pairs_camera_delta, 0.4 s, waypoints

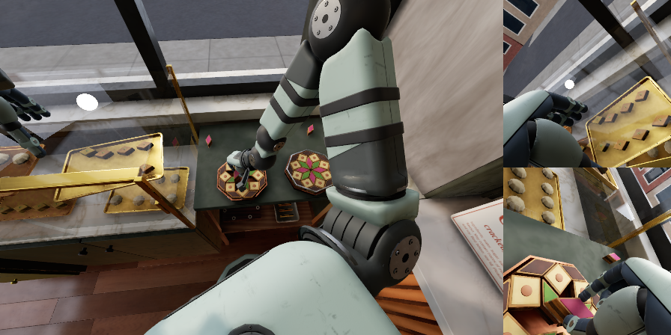R -52 16 644, 0 51 86, -75 -57 34, 10, tips 13 23 104, 13 55 105, 5 36 58, -8 35 51. L -353 -61 299, 0 53 85, 50 74 -46, 81, tips 13 10 103, 18 -89 104, 3 -89 105, -11 -90 102. Base. Head -30 58. Camera 615, 0 -53 -85

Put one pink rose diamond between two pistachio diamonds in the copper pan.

R: position x=+4 y=+25 z=-6 rotation rx=+0.0 ry=+0.3 rz=+0.4 grip=-10 thumb thumb_x=+0 thumb_y=+4 thumb_z=-1 index index_x=+1 index_y=-3 index_z=-1 middle middle_x=+0 middle_y=+0 middle_z=+0 ring ring_x=+0 ring_y=+0 ring_z=+0 | L: position x=+0 y=+0 z=+0 | base forward=+0 left=+0 turn_left=+0.0
